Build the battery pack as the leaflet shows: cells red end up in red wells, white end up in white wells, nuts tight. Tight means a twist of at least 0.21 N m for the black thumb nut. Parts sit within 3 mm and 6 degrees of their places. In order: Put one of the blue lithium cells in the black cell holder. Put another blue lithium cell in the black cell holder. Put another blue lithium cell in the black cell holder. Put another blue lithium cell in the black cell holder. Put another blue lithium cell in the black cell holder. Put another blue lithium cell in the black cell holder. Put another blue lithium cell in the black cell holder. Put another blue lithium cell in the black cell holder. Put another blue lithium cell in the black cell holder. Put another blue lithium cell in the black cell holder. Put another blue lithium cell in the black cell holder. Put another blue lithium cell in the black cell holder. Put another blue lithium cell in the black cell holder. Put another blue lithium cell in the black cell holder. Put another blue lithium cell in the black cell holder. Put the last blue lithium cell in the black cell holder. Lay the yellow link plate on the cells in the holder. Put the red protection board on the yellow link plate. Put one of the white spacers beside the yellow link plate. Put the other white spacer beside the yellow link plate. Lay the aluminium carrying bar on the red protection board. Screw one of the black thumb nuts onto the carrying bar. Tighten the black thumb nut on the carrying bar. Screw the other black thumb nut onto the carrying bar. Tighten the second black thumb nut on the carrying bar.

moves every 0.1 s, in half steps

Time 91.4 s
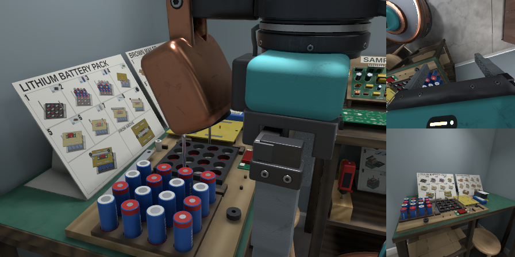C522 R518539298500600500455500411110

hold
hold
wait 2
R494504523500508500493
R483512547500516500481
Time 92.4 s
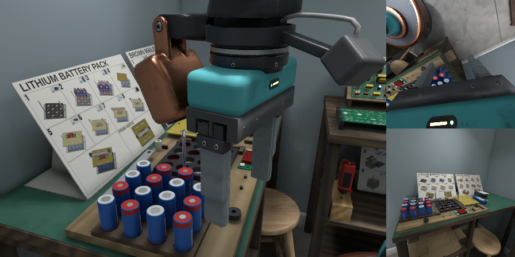C522 R511545316501600500438500422069

R456536614501538502500
R455536614501538502488
R456538613501538501500
R455542612501538501490
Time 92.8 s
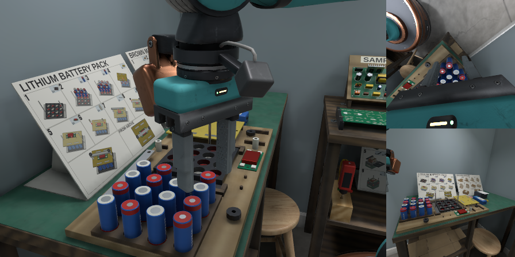C522 R503552335500600500422500438045

R458554606502536501500
R461566596502532501496
R471586577502526501500
R479596555502520501500
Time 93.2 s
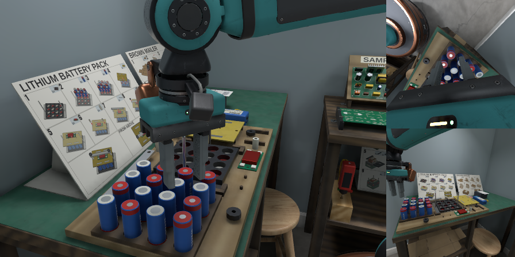C522 R496564350500600500412500453040

R489590533
R495572518
R501542507
hold
